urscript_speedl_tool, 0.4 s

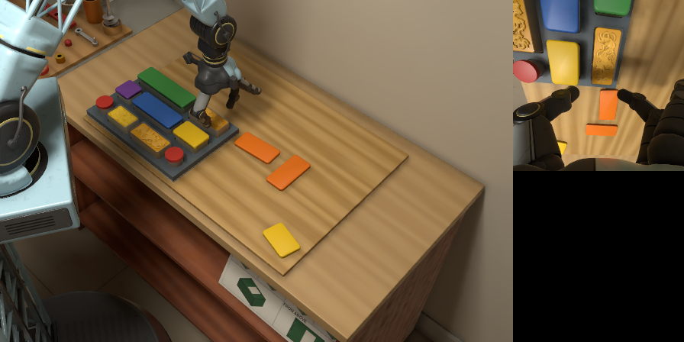R -79 1129 1192, 2 100 2, 64 -2 77, 66, tips 0 -46 171, 30 125 157, 0 44 173, -30 122 160. Base. Camera 1243, 1 75 66, 100 -2 0

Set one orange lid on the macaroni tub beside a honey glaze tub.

speedl(in_tool([-0.189, 0.068, 0.035, -0.02, -0.01, -0.03]), a=5)
rq_move(144)
set_thumb([0.000, 0.000, 0.000])
set_index([0.000, 0.000, 0.000])
set_middle([0.000, 0.000, 0.000])
set_ring([0.000, 0.000, 0.000])
set_base([0.000, 0.000, 0.000])
